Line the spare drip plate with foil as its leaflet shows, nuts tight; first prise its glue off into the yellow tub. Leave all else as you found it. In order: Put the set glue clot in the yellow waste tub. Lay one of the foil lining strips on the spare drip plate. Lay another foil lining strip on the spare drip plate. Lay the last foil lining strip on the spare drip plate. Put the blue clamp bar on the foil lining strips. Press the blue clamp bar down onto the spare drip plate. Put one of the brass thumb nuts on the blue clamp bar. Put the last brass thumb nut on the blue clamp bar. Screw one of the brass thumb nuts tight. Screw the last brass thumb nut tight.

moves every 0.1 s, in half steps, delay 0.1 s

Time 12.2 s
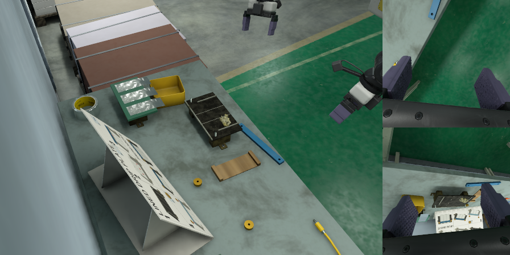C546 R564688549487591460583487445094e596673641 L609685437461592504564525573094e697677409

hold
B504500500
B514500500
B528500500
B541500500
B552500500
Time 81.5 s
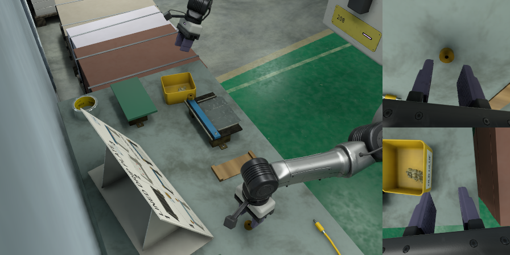C546 R491706551462588473455508589036e547633628 L540729375500600500442500582038e618678402

L500550500
L499540498
L499530498
L500520500
L500512500
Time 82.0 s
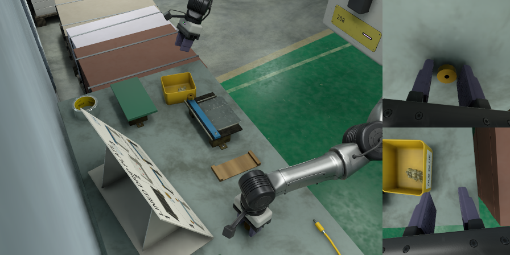C546 R491705551462588473455508589036e547633628 L540737375500600500442500582038e616681405

L500504500
hold
L500498500500500500462
L500500500
hold
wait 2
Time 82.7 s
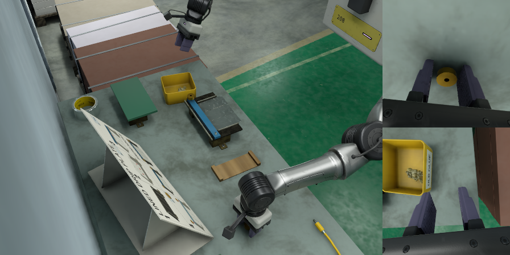C546 R491706551462588473455508589036e547633628 L540738375500600500442500582034e616681405

hold
hold
hold
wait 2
R503502487501498497500e494506492 L500490500
R505502471504498496500e485508478 L500476500
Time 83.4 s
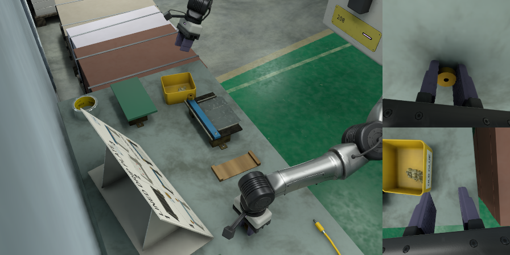C546 R491706551462588473455508589036e547633628 L540738375500600500442500582024e616681405

R507506443511496490500e468500449 L500460504500496500500
R511508419513494487500 L495452513500492500500
R513508409514492484500 L487456538500480500500
R514508406516492483500 L482466563500468500500
R516510405515492481500 L479476584500458500500e490520521
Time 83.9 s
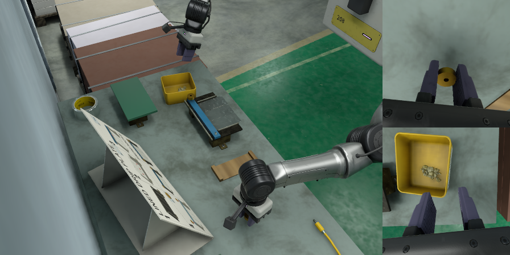C546 R494708529475595482450503587036e536632607 L538726383500600499431500572024e618681403

R517510400515492481500 L475480595500450500500e485524532
R517508403515492481500 L473482598502448499500e479522535
R515508403515492481500 L473482598502448499500e476518537
R515508408514492484500 L475482597500448500500e475506530
R514506415513492485500 L474482596500448500500e474500529
